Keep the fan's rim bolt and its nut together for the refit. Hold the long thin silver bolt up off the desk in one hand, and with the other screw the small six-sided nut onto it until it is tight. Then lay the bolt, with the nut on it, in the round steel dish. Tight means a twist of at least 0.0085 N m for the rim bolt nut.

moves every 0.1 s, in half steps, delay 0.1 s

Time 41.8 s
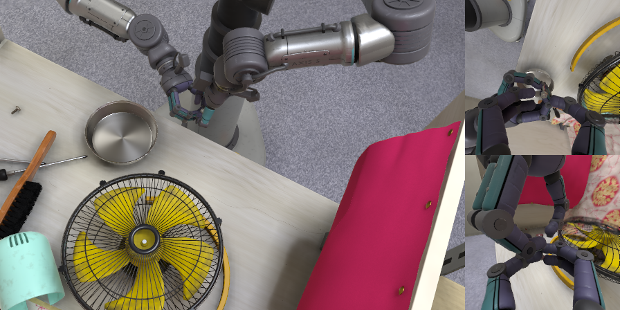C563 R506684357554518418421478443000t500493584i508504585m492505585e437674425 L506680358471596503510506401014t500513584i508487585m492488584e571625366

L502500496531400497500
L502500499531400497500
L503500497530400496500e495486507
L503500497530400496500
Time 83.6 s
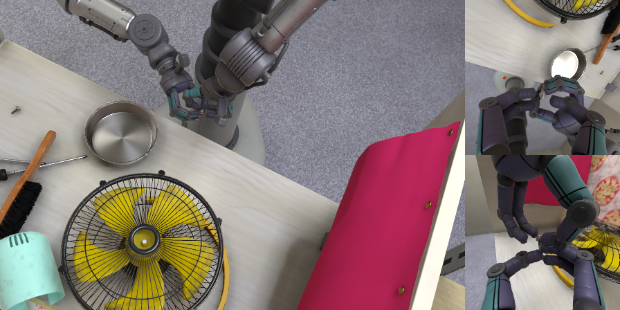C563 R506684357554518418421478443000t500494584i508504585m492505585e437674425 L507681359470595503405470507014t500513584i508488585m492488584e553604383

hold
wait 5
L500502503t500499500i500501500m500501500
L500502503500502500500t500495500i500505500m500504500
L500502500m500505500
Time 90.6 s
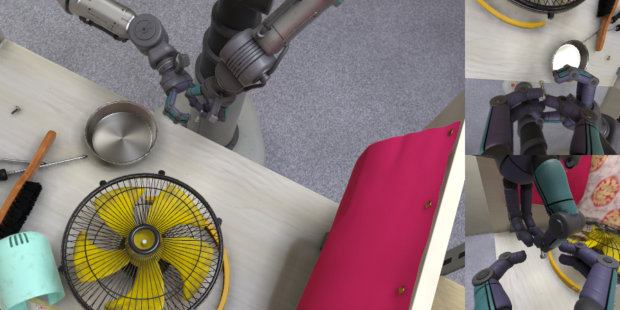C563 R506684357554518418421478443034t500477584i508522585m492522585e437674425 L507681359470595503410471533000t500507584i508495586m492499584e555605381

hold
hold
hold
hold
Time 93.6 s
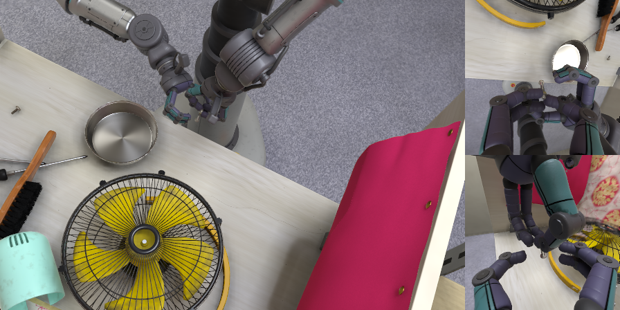C563 R506684357554518418421478443034t500477584i508522585m492522585e437674425 L507681359470595503410471533000t500507584i508495585m492499584e555605381

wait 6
R500498503
R492496515 L503498497497508500500t500497498i500503499
R481494527 L508494494494516502500
R463492534501504502500 L509492492491522505500
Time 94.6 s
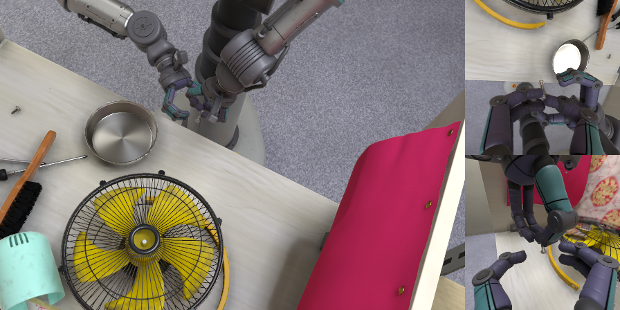C563 R504683360554518418421478443033t500477584i508522585m492522585e435673428 L507681358470595503412471539000t500507584i508495585m492499584e556605381

R446494535501508502500 L506496492490528506500
R426496533500514500500 L495504497488528505500
R408496530499520498500 L481512503490524503500
R399496530500522500500e475478589 L472518508491524505500
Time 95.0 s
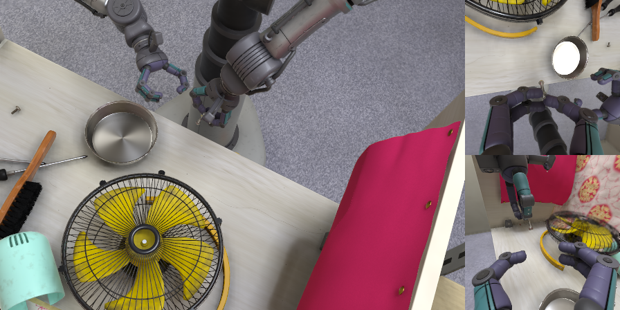C563 R488682367546519413416478451034t500477584i508522585m492522585e428668442 L506681357467594501423472557000t500507584i508495585m492499584e558606379

R401496528500522500500 L470522507491526505500
R410498526498520501500 L466524510490528506500
R418498524498518501500 L462526511488532505500
R427498522500516500500 L461528512488532505500
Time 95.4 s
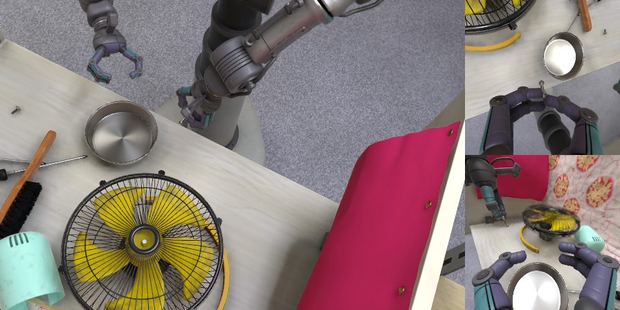C563 R470682372533518408410477463034t500477584i508522585m492522585e425664456 L500686359464593502436474572000t500507584i508495585m492499584e554609377

R436498517500516500500 L461528512487532506500
R446498514500512500500 L461528512488534507500
R456500513500510500500 L459528511488534507500
R465500511500508500500 L459528511487532506500
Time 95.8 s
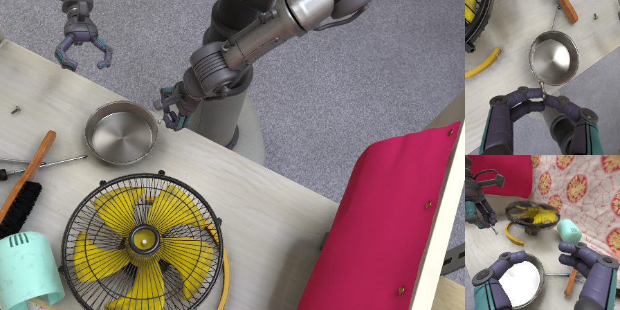C563 R456681376524519405407477472034t500477584i508522585m492522585e425657464 L491692362460592503457479588000t500507584i508495585m492499584e548616375

R472498508500506500500 L461530512487532506500
R485498504502504499500 L461530512487534506500
R496500501 L462528511487534506500
R500500500 L466530510488532505500
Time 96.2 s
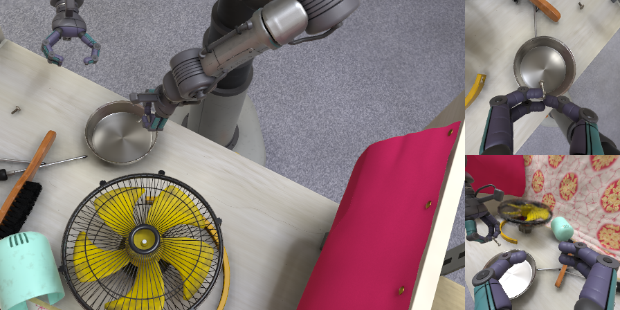C563 R451681377520519404406478476034t500477584i508522585m492522585e425653467 L481700364457590504485488598000t500507584i508495585m492499584e541625374

L470534507490530506500
L475538505491526505500
L483540504493520504500
L488540505493518504500
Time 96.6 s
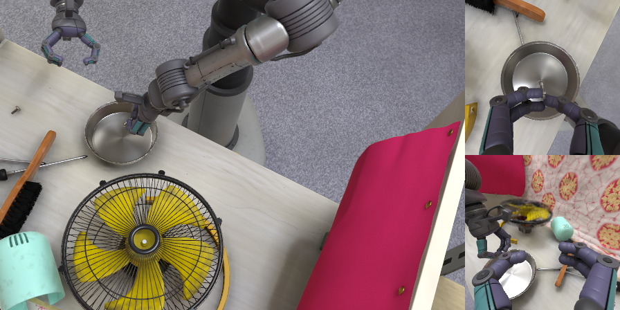C563 R451681377520519404406478476034t500477584i508522585m492522585e425653467 L476708366455589507505495600000t500507584i508495585m492499584e537635373

L491538502493516504500
L493536501494514502500
L494532502496512501500
L497518503497508503500e502524496
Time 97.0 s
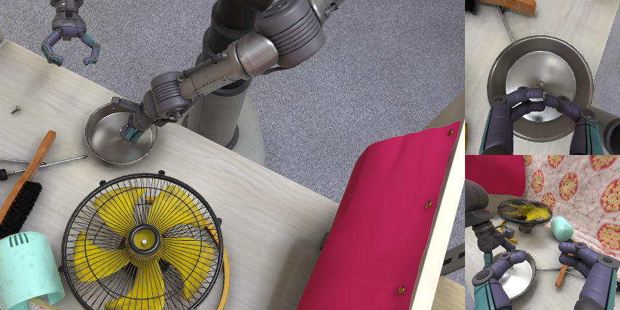C563 R451681377520519404406478476034t500477584i508522585m492522585e425653467 L474716366454589508516499599000t500507584i508495585m492499584e536643373

hold
hold
hold
hold
hold
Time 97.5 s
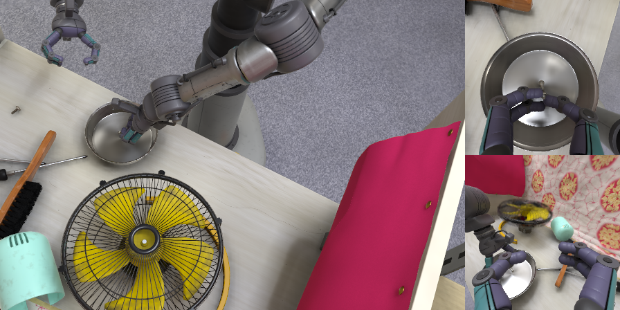C563 R451681377520519404406478476034t500477584i508522585m492522585e425653467 L474716366453588508517500599000t500507584i508495585m492499584e536644372

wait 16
L500500500
hold
hold
hold
hold
hold
hold
hold
hold
hold
hold
hold
hold
hold
L497506500
L496514501
L496516501
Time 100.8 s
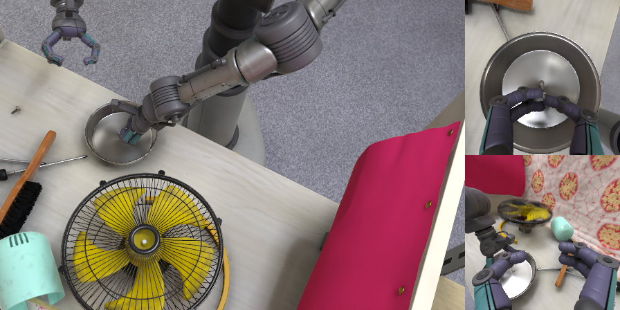C563 R451681377520519404406478476034t500477584i508522585m492522585e425653467 L473717366453588508517500599000t500507584i508495585m492499584e536645372

L496512501
L498508501
L503506500
L504506499
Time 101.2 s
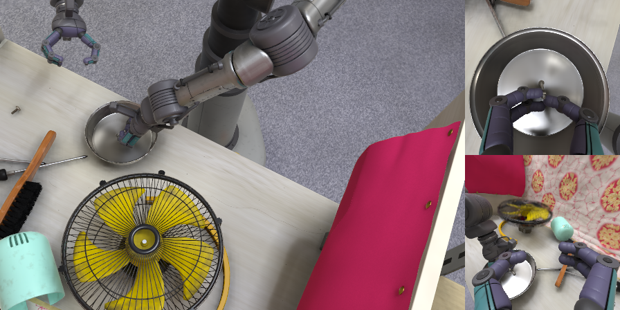C563 R451681377520519404406478476034t500477584i508522585m492522585e425653467 L473720366453588508517500599000t500507584i508495585m492499584e535648373

L503506500
L503508500
L503508500
L503508500
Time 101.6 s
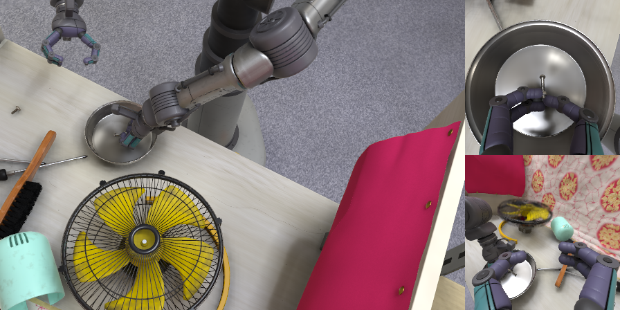C563 R451681377520519404406478476034t500477584i508522585m492522585e425653467 L473722366453588508517500599000t500507584i508495586m492499584e535649373

L503508500
hold
hold
hold
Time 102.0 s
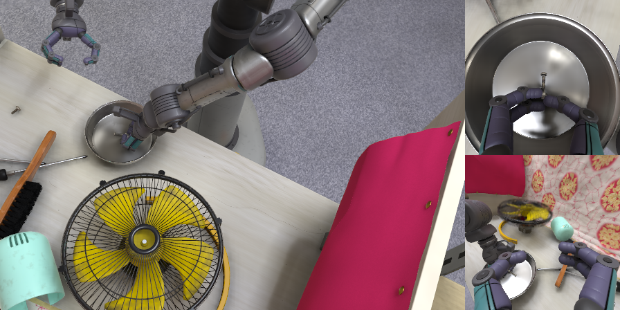C563 R451681377520519404406478476034t500477584i508522585m492522585e425653467 L474723366453588508517500599000t500507584i508494586m492499584e535650373

hold
Li500503499
Lt500499499i500501500
Lt500501500i500499500
Lm500499500
Lt500501500m500498500
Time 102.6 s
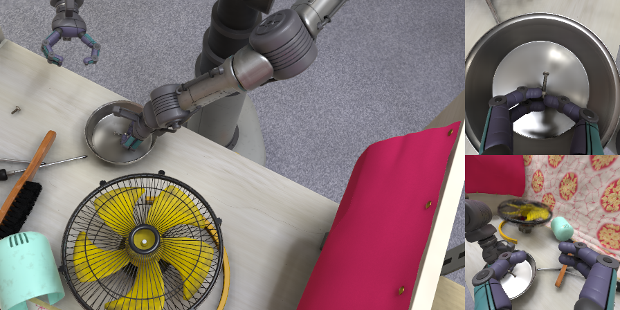C563 R451681377520519404406478476034t500477584i508522585m492522585e425653467 L474723366453588508517500599000t500507584i508494586m492499584e535650373

Lt500502500i500499500
Lt500503500i500497500m500497500
Lt500506500i500494500m500491501
Lt500504500i500495499
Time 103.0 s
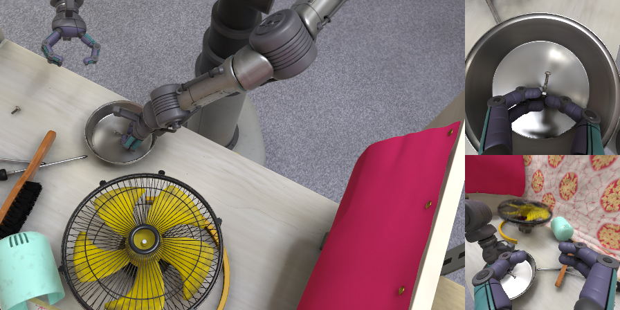C563 R451681377520519404406478476034t500477584i508522585m492522585e425653467 L474723366453588508517500599004t500510585i508492586m492496583e535650373

hold
hold
hold
L500498500
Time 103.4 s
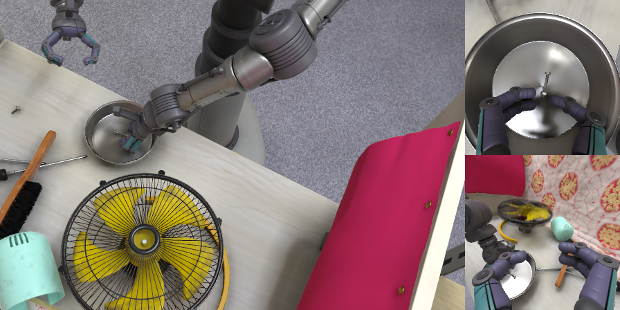C563 R451681377520519404406478476034t500477584i508522585m492522585e425653467 L474723366453588508517500599013t500513584i508488585m492489584e535650373

L503486500
L506470500
L510452499
L516438500
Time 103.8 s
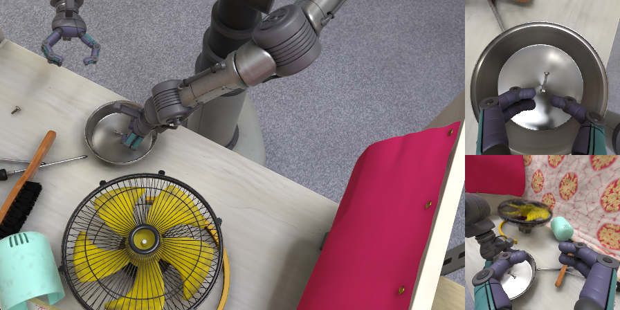C563 R451681377520519404406478476034t500477584i508522585m492522585e425653467 L475717366453588508517500599014t500513584i508488585m492488585e537644372

L527434504
L538438508
L542448509
L539458509
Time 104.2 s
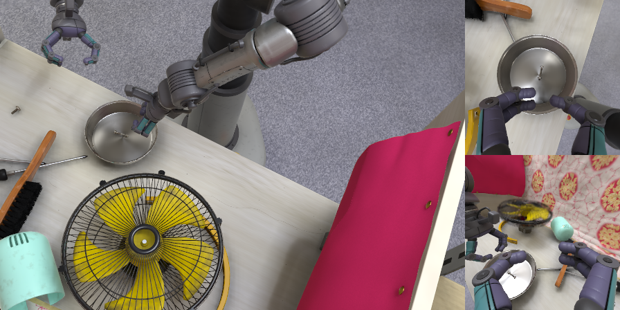C563 R451681377520519404406478476034t500477584i508522585m492522585e425653467 L482704367453588508517500599014t500513584i508488585m492488585e543629371

L532466507
L526472507
L515484506
L504494502
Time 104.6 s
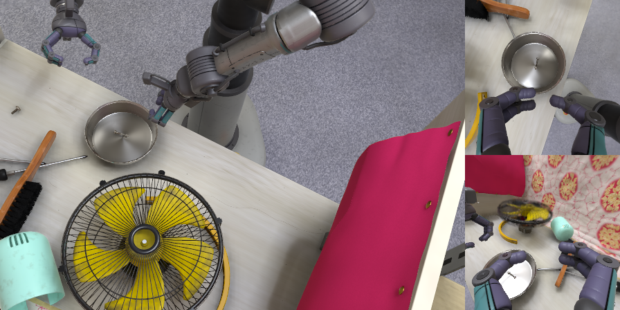C563 R452681377520519404406478476034t500477584i508522585m492522585e425653467 L487698369453588508517500599014t500513584i508488585m492488585e548622372

hold
hold
hold
hold
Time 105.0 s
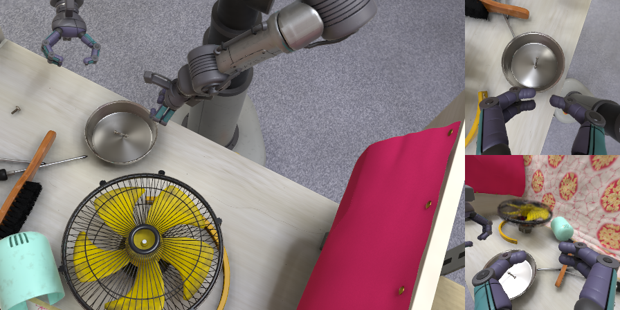C563 R451681377520519404406478476034t500477584i508522585m492522585e425653467 L487698369453588508517500599014t500513584i508488585m492488585e548622371

hold
hold
hold
hold
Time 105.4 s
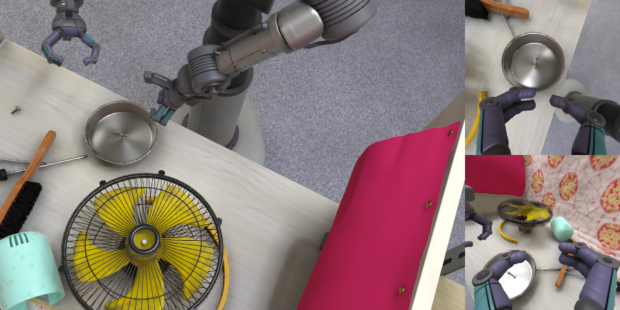C563 R451681377520519404406478476034t500477584i508522585m492522585e425653467 L487698369453588508517500599014t500513584i508488585m492488585e548622371

hold
hold
hold
hold
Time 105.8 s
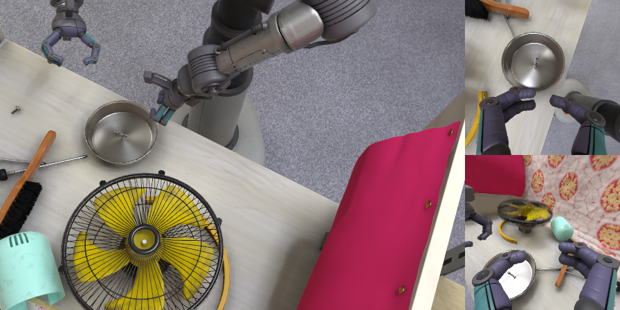C563 R451681377520519404406478476034t500477584i508522585m492522585e425653467 L487698369453588508517500599014t500513584i508488585m492488585e548622371

done
